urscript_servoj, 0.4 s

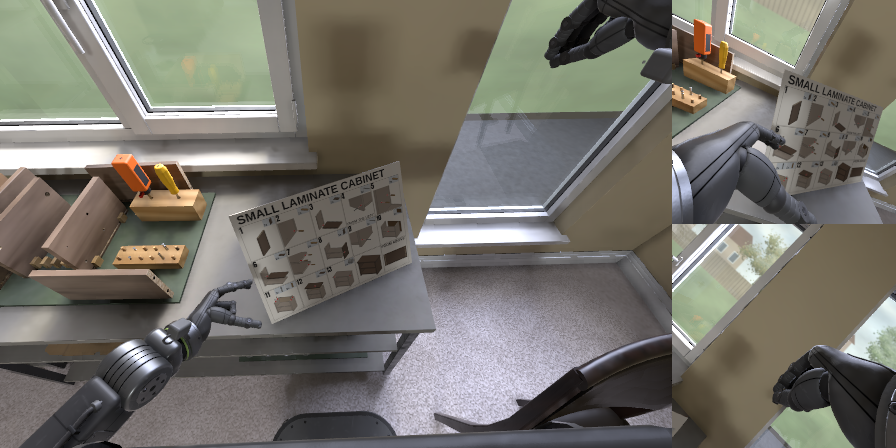R joints 72 82 -37 131 65 -63 44, 482 -280 1319, 56 10 -82, 81 14 57, 0, tips 12 37 105, 17 45 105, 3 41 105, -11 42 102, -24 44 92. L joints -35 44 -7 135 26 -28 87, 350 154 934, 24 -85 -47, -90 -37 21, 81, tips 13 11 103, 20 -88 105, 6 -90 105, -8 -33 55, -18 -33 50. Torso joints 799. Base. Head -2 52. Camera 127 -3 1463, 61 -2 -79, -4 -100 0
servoj([1.2646, 1.4273, -0.6460, 2.2887, 1.1366, -1.0954, 0.7653]) # right
rq_move(255) # right
set_thumb([0.012, 0.037, 0.105]) # right
set_index([0.017, 0.045, 0.105]) # right
set_middle([0.003, 0.041, 0.105]) # right
set_ring([-0.011, 0.042, 0.102]) # right
set_little([-0.024, 0.044, 0.092]) # right
servoj([-0.6146, 0.7639, -0.1172, 2.3639, 0.4518, -0.4940, 1.5117]) # left
rq_move(0) # left
set_thumb([0.013, 0.011, 0.103]) # left
set_index([0.020, -0.088, 0.105]) # left
set_middle([0.006, -0.090, 0.105]) # left
set_ring([-0.008, -0.033, 0.055]) # left
set_little([-0.018, -0.033, 0.050]) # left
set_torso([0.799])
set_base([0.000, 0.000, 0.0000])
set_head([-0.0351, 0.9073])

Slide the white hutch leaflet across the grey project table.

servoj([1.2640, 1.4279, -0.6463, 2.2893, 1.1357, -1.0948, 0.7659]) # right
set_thumb([0.011, 0.041, 0.103]) # right
set_index([0.017, 0.043, 0.104]) # right
set_ring([-0.011, 0.043, 0.102]) # right
set_little([-0.023, 0.045, 0.092]) # right
servoj([-0.6754, 0.8041, -0.0983, 2.3786, 0.2437, -0.6039, 1.9286]) # left
set_thumb([0.012, 0.010, 0.103]) # left
set_index([0.020, -0.089, 0.104]) # left
set_ring([-0.009, -0.033, 0.056]) # left
set_base([0.000, 0.000, 0.0001])
set_head([-0.0375, 0.9065])
